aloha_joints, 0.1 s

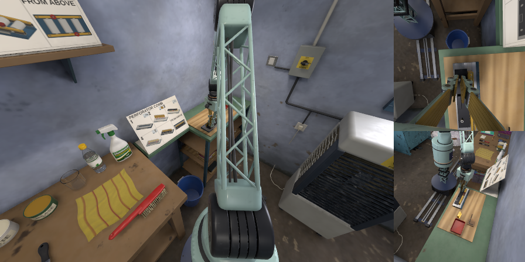R joints 50 44 103 0 33 51, 530 -599 915, 0 0 -100, 98 -20 0, 8. Torso joints 162. Base. Camera 36 147 1600, 50 -57 -65, -75 -66 0
[0.875, 0.774, 1.790, 0.000, 0.580, 0.893, 0.05, 0.162, 0.000, 0.000, 0.000]

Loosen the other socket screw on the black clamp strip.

[0.875, 0.774, 1.790, -0.002, 0.580, 0.546, 0.00, 0.162, 0.000, 0.000, 0.000]
